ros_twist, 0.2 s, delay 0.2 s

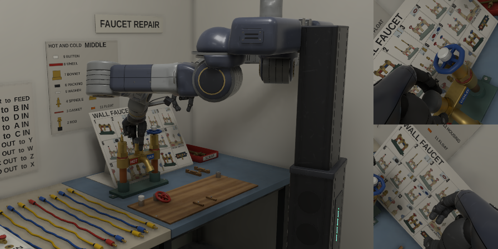R 491 -304 1092, 0 0 -100, 100 4 0, 30, tips 15 24 124, 24 69 125, 7 69 125, -10 40 66, -22 39 60. L 540 -81 984, 0 0 -100, -75 66 0, 32, tips 16 -23 124, 24 -70 125, 6 -70 125, -10 -42 56, -22 -42 51. Base. Camera -394 1158 1380, 50 -84 -20, -86 -51 0

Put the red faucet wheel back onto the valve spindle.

right_twist: {linear: {x: 0.000, y: 0.000, z: 0.000}, angular: {x: 0.00, y: 0.00, z: 0.00}}
right_gripper: {position: 0.030}
right_thumb: {thumb_x: 0.000, thumb_y: 0.000, thumb_z: 0.000}
right_index: {index_x: 0.000, index_y: 0.000, index_z: 0.000}
right_middle: {middle_x: 0.000, middle_y: 0.000, middle_z: 0.000}
right_ring: {ring_x: 0.000, ring_y: 0.000, ring_z: 0.000}
right_little: {little_x: 0.000, little_y: 0.000, little_z: 0.000}
left_twist: {linear: {x: -0.002, y: -0.002, z: -0.001}, angular: {x: -0.02, y: 0.00, z: 2.03}}
left_gripper: {position: 0.033}
left_thumb: {thumb_x: -0.006, thumb_y: -0.001, thumb_z: 0.000}
left_index: {index_x: 0.000, index_y: 0.000, index_z: 0.000}
left_middle: {middle_x: 0.005, middle_y: -0.009, middle_z: 0.000}
left_ring: {ring_x: 0.000, ring_y: 0.002, ring_z: 0.017}
left_little: {little_x: 0.000, little_y: 0.009, little_z: 0.004}
cmd_vel: {linear: {x: 0.000, y: 0.000}, angular: {z: 0.00}}
